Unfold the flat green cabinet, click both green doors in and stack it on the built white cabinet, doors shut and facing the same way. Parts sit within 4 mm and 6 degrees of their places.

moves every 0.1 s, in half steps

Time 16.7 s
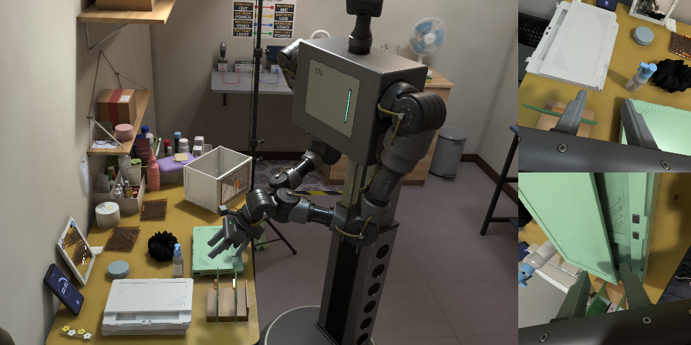C529 R492760565451569447578562509040e576692640 L477728530433574493489500599046e589697529

R479520484
R481508488498502500500
R486482495
R488454497
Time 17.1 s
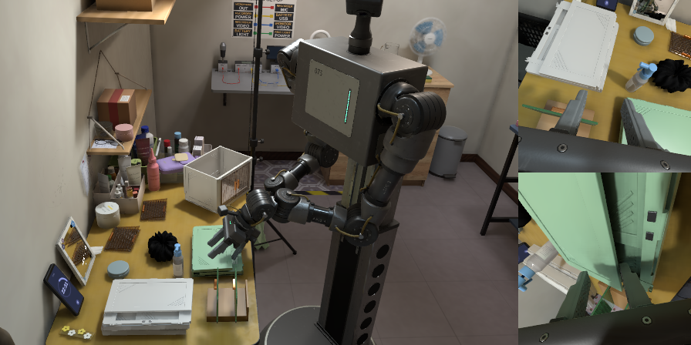C529 R489759563451569447578562508040e572694638 L477728530433574493489500599046e589697529

R486436499e510496499
R482434498e507498495
R476436498
R468438495
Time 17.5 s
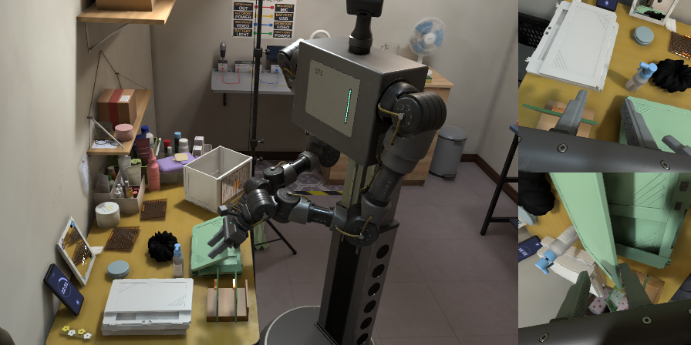C529 R485746563451569447578562508040e574693638 L477728530433574493489500599046e589697529

R460440494
R454446494
R450452495
R444458493
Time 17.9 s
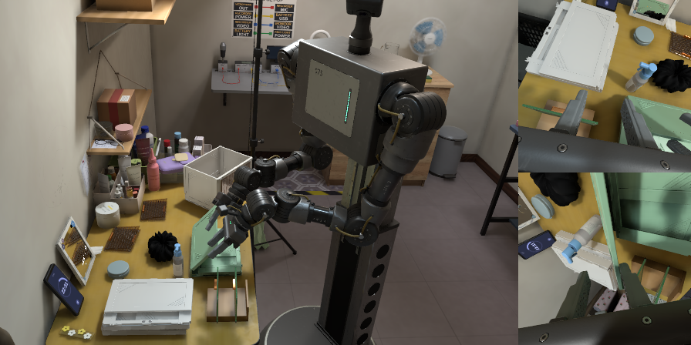C529 R476735562451569447578562508040e567696637 L477728530433574493489500599046e589697529

R438464494
R436470494e435514486
R434478492e433512482
R438486492500500496500e431510482
